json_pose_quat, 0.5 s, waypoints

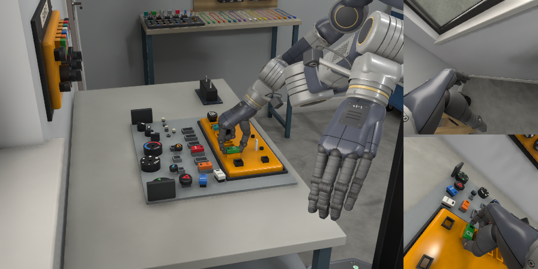R 466 -63 51, 3 1 -100, 100 0 3, 18, tips 14 24 123, 15 68 125, 6 45 63, -10 43 56, -22 42 51. L 470 506 282, 0 0 -100, -73 -68 0, 96, tips 15 12 123, 21 -106 124, 4 -106 125, -13 -107 122, -28 -104 102. Base. Camera 785 1051 673, -18 -88 -45, -98 21 -1
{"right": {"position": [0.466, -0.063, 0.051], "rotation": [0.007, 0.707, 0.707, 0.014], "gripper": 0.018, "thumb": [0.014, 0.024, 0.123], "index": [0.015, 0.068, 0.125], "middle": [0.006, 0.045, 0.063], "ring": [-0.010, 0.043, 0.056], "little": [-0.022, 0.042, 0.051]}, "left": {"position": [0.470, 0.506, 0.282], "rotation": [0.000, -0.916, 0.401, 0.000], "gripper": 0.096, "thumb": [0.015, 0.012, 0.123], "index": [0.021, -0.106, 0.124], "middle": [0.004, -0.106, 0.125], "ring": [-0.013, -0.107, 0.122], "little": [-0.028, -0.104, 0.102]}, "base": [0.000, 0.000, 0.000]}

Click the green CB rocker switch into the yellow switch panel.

{"right": {"position": [0.466, -0.064, 0.056], "rotation": [0.004, 0.707, 0.707, 0.005], "gripper": 0.003, "thumb": [0.019, 0.055, 0.113], "index": [0.021, 0.038, 0.113], "little": [-0.021, 0.042, 0.051]}, "left": {"position": [0.474, 0.506, 0.281], "rotation": [0.000, -0.916, 0.401, 0.001]}}
